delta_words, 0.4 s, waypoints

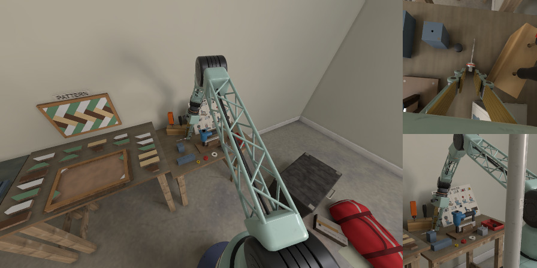R -123 828 923, -24 97 -11, -40 0 92, 28. Base. Head -18 41. Camera 867, 0 66 75, 100 0 0

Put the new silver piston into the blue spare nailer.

R left 3 down 11 near 1 tipaway 0 B500500500 E500500
